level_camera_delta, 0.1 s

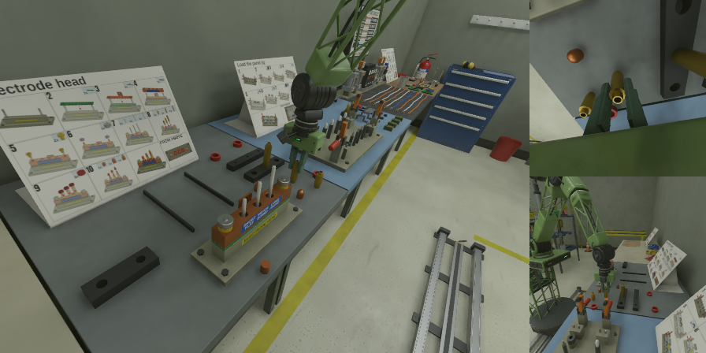R 143 402 660, -1 100 0, -79 -1 61, 20. Base. Camera 446, 7 55 83, 99 -12 0

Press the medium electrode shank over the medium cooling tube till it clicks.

R500500500500500500480 B500500500
